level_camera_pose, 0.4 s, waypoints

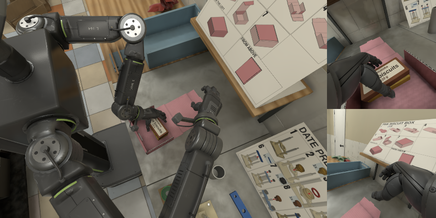R 107 516 268, -18 78 60, 63 -37 68, 44, tips 13 11 105, 18 68 106, 4 67 105, -10 68 102, -23 70 92. L -50 779 260, 20 94 -28, -86 4 -50, 78, tips 13 6 104, 18 -84 106, 3 -85 105, -11 -85 102, -23 -84 88. Base. Camera 1641, -2 92 40, 100 2 0
R527629317482578560563463568044t500500500i500500500m500500500r500500500l500500500 L488695315520594472414504450078t500500500i500500500m500500500r500500500l500500500 B500500500

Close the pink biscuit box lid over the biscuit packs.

L487680315520594472414504450078
